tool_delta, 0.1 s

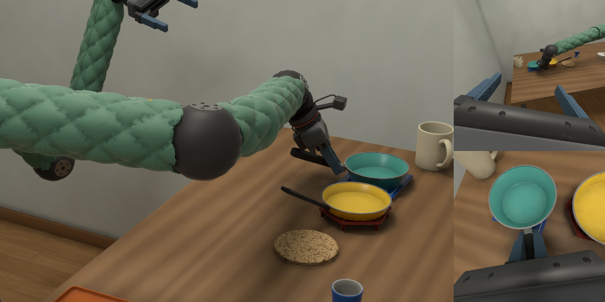R 245 688 1491, 55 84 -2, -3 0 -100, 16. L -119 431 1827, 81 23 -53, -58 32 -75, 110. Camera 729, 0 40 92, 100 0 0

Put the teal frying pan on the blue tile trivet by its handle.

R500500501500500500540 L500500500
